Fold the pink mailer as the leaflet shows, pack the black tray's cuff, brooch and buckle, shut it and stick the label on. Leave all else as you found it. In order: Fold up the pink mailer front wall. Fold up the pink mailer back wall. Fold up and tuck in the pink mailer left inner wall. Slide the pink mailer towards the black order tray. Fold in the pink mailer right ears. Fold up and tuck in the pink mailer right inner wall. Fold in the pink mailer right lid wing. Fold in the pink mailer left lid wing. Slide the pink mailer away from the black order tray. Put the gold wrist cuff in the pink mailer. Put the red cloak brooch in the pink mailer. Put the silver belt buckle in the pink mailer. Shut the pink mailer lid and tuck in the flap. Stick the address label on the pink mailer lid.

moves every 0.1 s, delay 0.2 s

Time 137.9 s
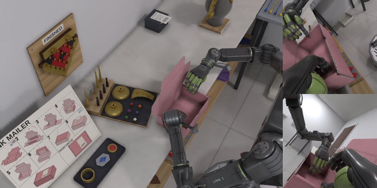C551 R561787490459571443460430441042t516514625i521572626m504572625r487572622l473574609e661773539 L540810451489599500450494414058t515489624i519415625m504418625r488422622l473420609e544786364

R503489499499500500500t499504500i500504499m500504500r500504500l500505500e503495502 L506485491r500497500l500497500
R506498505495506495500t496514502i500498499m500501500 L508465490496498501500t500501500m500499500r500495500l500495500
R516500513489515488500t495509501i500504500m500504500 L508450491496494501500r500495500
R522500519485520484500t497514500e543494498 L510452496495490501500l500497500
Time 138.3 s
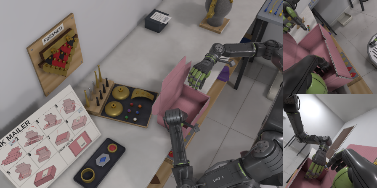C551 R563779490459571442459429442061t520496623i521572625m504572625r487573622l473575609e664768541 L542808450488599498450492414057t515489624i521416625m504418625r488421622l473419609e543785364

R523500521485521484500t498511499e543492496 L512461503493486500500
R522501521485522484500t500508500i500497500m500498500e542488495 L514475513491480500500e487478529
R520500520484522483500t501519498i500489498m500494499e539480496 L516489522489475500500e488475534
R514502519484521483500t501514498i500491498m500496499 L517496526488472500500e489470537
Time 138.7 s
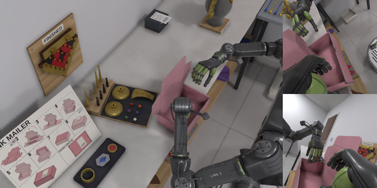C551 R571780497458568440433432470049t515512624i521576625m504576625r487576622l473579609e680765541 L546789448489599488463485408058t515490624i521417626m504417625r488417622l473415609e537777370

R506504519485521484500t500505500i500501500m500501500r500501500l499501500 L517498526488472500500e490465536
R501505518486520485500t499492501i500510501m500506501r500502500l499502500 L513502524490474500500e494465534
R499505516488518486500t499489502i500511502m500506501 L508506522491477500500e499474531
R498504513489516487500t499491501i500508501m500505501r500503500l500502500 L504510519492480500500e502483526
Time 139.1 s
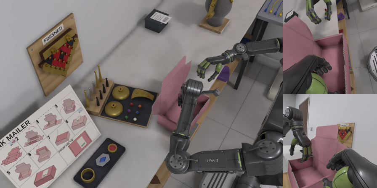C551 R577781507455564438414450510028t516527623i521567624m504572624r487577622l473579609e693755540 L553786458497595468500468405058t515490624i521417626m504417625r488417622l473414609e532764385

R495503512490513489500m500503500r500502500 L498517516494484500500e504495520
R493503511491512491500 L493523514496488500500
R491503510491511491500 L490526513496489500500
R484503511491511491500 L492524510497492501500
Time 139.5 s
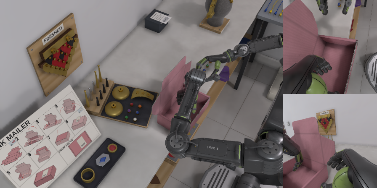C551 R575783514453563438412471538049t515515625i521579626m504579626r487579622l472581609e693748541 L555791467509590456528456415058t515490624i521417626m504417625r488417622l473414609e532756397

R473505515491513490500 L497521504
R468505516492513491500 L500520500500499500500
R479502510495508495500 L500520499
L500519498
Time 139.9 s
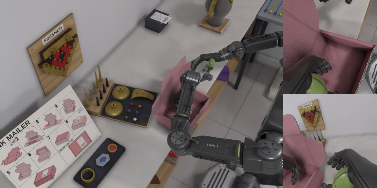C551 R568785519451561439418489556050t515515625i521579626m504580625r487580622l472582609e686748544 L552801471513588453537452421058t515490624i521417626m504417625r488417622l473414609e535760401

L501511498
R501499498
Li501495500
Li501494500
